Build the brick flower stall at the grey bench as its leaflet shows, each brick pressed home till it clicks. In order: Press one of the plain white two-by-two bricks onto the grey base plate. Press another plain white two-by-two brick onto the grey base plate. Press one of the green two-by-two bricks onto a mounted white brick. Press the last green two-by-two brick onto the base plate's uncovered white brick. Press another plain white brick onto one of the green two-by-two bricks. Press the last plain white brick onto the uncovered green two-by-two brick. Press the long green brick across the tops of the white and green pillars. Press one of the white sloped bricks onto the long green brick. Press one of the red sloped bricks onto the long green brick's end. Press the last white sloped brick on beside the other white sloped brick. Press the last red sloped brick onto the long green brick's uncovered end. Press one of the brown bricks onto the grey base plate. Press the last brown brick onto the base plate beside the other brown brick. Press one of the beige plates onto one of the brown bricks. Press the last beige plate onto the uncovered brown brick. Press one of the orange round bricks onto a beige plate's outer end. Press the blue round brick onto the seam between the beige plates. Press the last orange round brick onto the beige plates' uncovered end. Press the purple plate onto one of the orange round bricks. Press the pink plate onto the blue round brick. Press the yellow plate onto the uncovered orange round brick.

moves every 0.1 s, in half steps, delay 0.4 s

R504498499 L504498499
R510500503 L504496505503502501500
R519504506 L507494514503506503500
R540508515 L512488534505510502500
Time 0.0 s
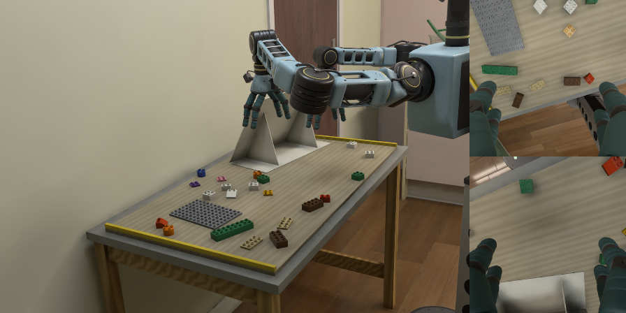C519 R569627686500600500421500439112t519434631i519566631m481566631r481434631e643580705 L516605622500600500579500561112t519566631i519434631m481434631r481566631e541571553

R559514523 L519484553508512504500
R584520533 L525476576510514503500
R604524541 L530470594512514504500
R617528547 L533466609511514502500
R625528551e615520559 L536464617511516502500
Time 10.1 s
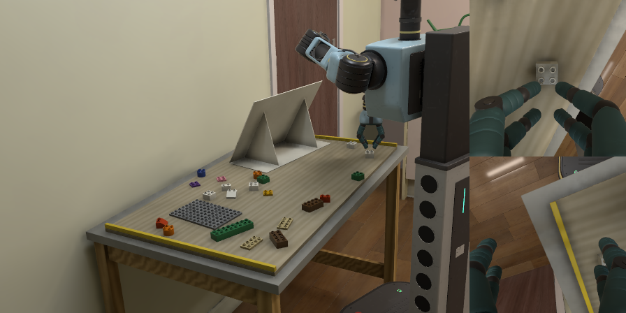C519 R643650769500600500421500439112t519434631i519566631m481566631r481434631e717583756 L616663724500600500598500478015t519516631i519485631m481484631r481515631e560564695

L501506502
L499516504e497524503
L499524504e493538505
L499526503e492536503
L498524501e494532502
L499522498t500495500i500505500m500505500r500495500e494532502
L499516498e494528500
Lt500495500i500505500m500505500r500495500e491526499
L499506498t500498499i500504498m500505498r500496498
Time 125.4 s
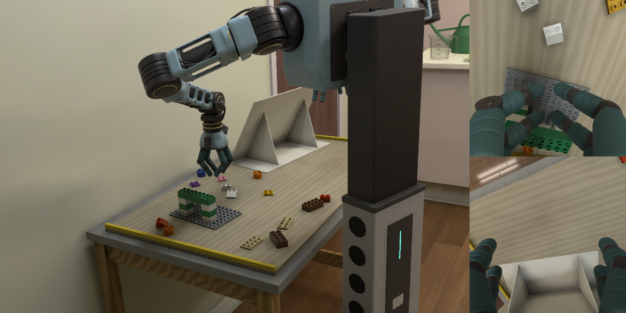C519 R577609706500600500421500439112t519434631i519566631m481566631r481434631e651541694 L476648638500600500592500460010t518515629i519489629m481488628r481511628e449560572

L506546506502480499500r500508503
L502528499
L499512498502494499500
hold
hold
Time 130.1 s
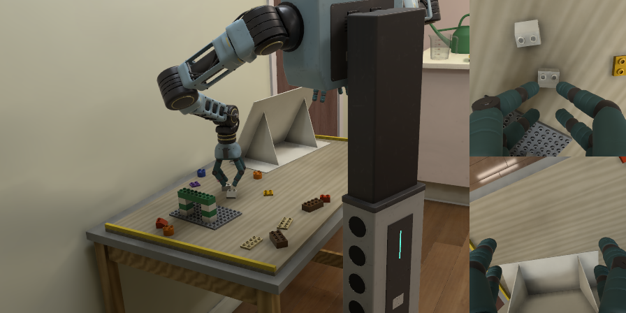C519 R577609706500600500421500439112t519434631i519566631m481566631r481434631e652541694 L484662650500600500599500485018t519517631i519483631m481483631r481517631e458571587

L501508496
L501516496502500499500
L501524496
L499528498
L501528497
L501524497t500495500i500504500m500504500r500496500
L501516497
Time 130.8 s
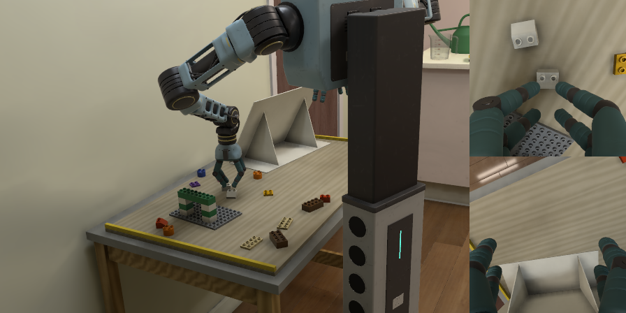C519 R577609706500600500421500439112t519434631i519566631m481566631r481434631e652541694 L485663650500600500599500483016t519516631i519484631m481484631r481516631e458572588

L499510498t500495500i500504500m500504500r500496500
Lt500497500i500504500m500504500r500496500
Lt500496498i500506498m500506498r500494498
Lt500490495i500516493m500515493r500485493
Lt500485492i500523488m500521488r500480488
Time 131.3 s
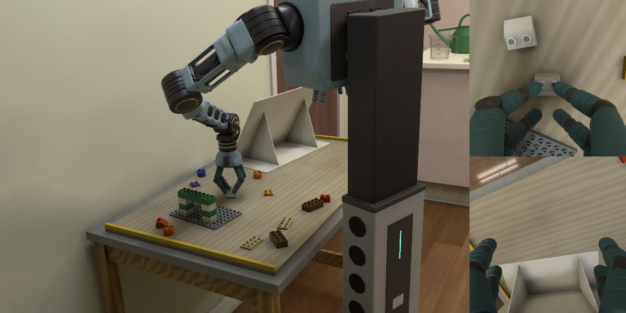C519 R577609706500600500421500439112t519434631i519566631m481566631r481434631e651541694 L485669650500600500599500483010t519513631i519486631m481486631r481514631e460574589

L499492498t500486493i500521489m500515491r500485491
L499480496500498500500i500521490m500513493r500487493
L499472498500488500500m500514493r500487493
L499472498500478500500t500485493i500522489m500514492r500486492
L501472497500466500500
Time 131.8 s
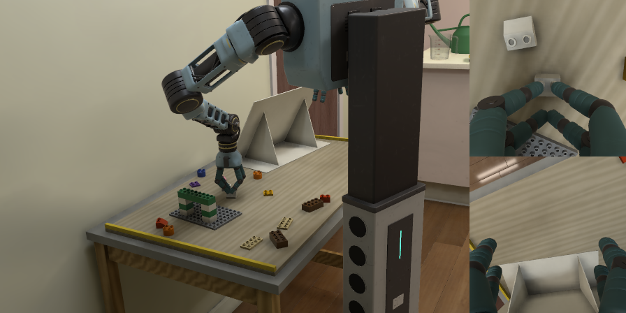C519 R577609706500600500421500439112t519434631i519566631m481566631r481434631e651541694 L485669650500600501599500483007t518511631i519488631m481494628r481506628e460574589

L501470496500458500500
L499468496500454500500
L495466493500452500500
L495464491500452500500
L493462488500452500500
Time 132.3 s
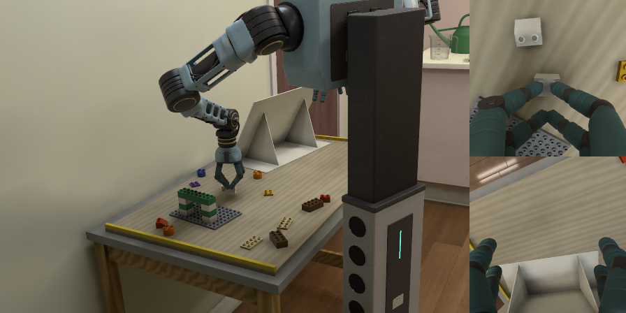C519 R577609706500600500421500439112t519434631i519566631m481566631r481434631e652541694 L484664650500600501600500494007t518511630i519487631m481495628r481505628e458572587

L490462484500452500500
L487464481500452500500
L484466478500452500500
L480470475500454500500
L480472473500454500500
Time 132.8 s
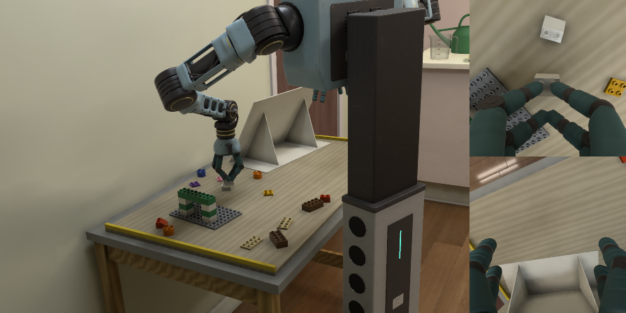C519 R577609706500600500421500439112t519434631i519566631m481566631r481434631e651541694 L484657648500600501596500529007t518511630i519487631m481495628r481505628e456571583

L476474470500454500500
L474478469500452500500
L473480467499452498500
L474484465499452498500
L472486463500452500500
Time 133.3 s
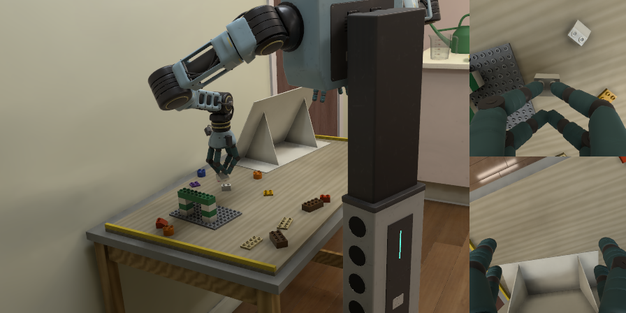C519 R577609706500600500421500439112t519434631i519566631m481566631r481434631e652541694 L480650644500600501580500560007t518511630i519487631m481495628r481505628e454568577

L472488463500452500500
L472488463498452501500
L474490465498454501500
L473488465500454500500
L473490465500452500500
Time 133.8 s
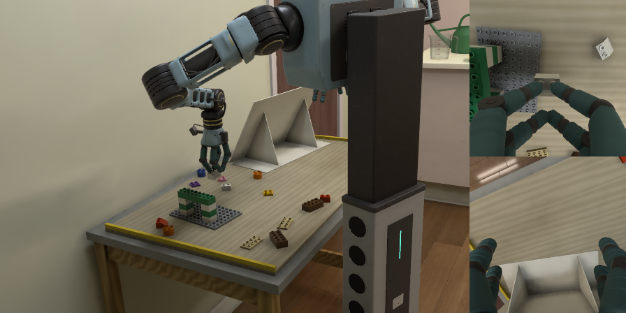C519 R577609706500600500421500439112t519434631i519566631m481566631r481434631e651541694 L474646637500600501554499584007t518511630i519487631m481495628r481505628e452566568

L472490463500452500500
L473492465500452500500
L473492467500452500500
L476494468500452500500
L478496470498452501500
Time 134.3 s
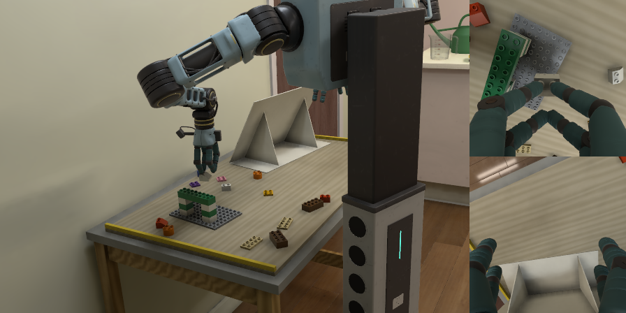C519 R577609706500600500421500439112t519434631i519566631m481566631r481434631e651541694 L468643630500600500521500598007t518511630i519487631m481495628r481505628e451562560

L480498473498454501500
L480500475500454500500
L484502478500454500500
L487504481500452500500
L490508484500452500500
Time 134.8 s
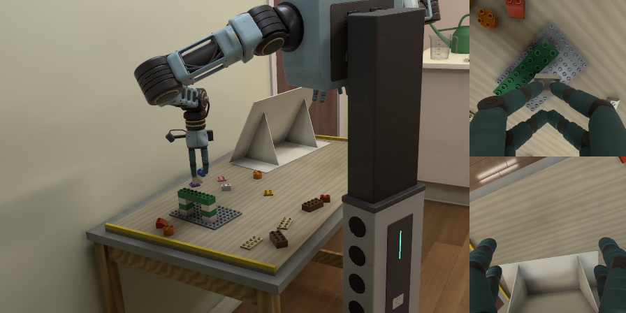C519 R577609706500600500421500439112t519434631i519566631m481566631r481434631e651541694 L462642623500600500485500599007t518511630i519487631m481495628r481505628e451559553

L493510488500452500500
L495510491500452500500
L499510496500454500500e499500503
L499508498500458500500
L501506497501464502500
